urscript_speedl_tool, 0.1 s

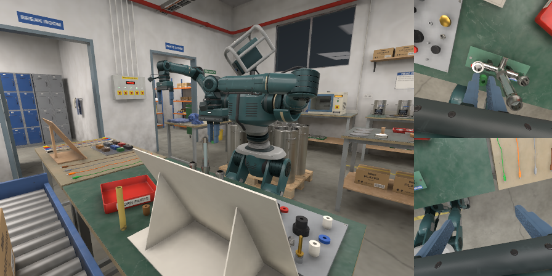R -250 32 1217, 0 100 0, -72 0 70, 110. L 23 165 758, 0 100 0, -78 0 63, 15. Base. Camera 395, 0 20 98, 100 2 0

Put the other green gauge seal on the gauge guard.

speedl(in_tool([0.000, 0.000, 0.000, 0.00, 0.00, 0.00]), a=5) # right
rq_move(0) # right
speedl(in_tool([-0.079, 0.168, -0.082, -0.01, -0.02, 0.18]), a=5) # left
rq_move(227) # left
set_base([0.000, 0.000, 0.00])
